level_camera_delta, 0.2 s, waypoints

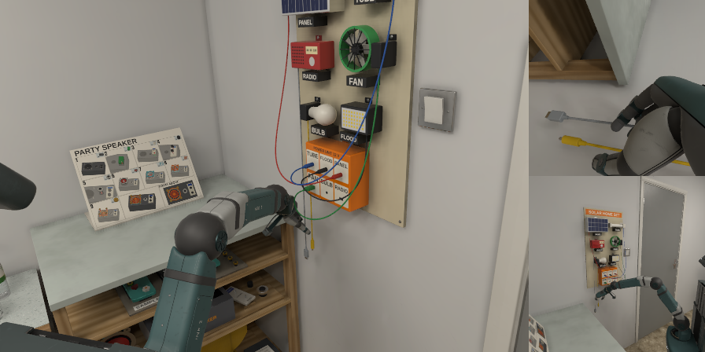R 78 626 1158, 61 78 17, -26 0 96, 20, tips 15 23 125, 15 72 125, 7 44 74. Base. Camera 1454, -3 36 93, 100 7 0

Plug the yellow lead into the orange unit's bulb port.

R500500500500500500501t500500500i500501500m500500500 B500500500
